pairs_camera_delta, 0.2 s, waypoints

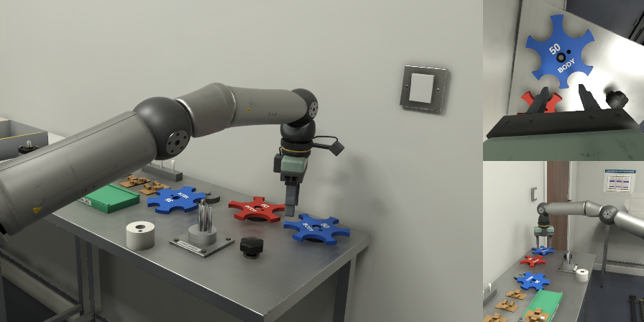R 113 99 1076, -4 96 29, -23 27 -93, 58. Base. Camera 465, 4 -96 -29

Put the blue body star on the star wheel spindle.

position x=+1 y=+2 z=+0 rotation rx=+0.0 ry=+0.2 rz=-0.1 | base forward=+0 left=+0 turn_left=+0.0
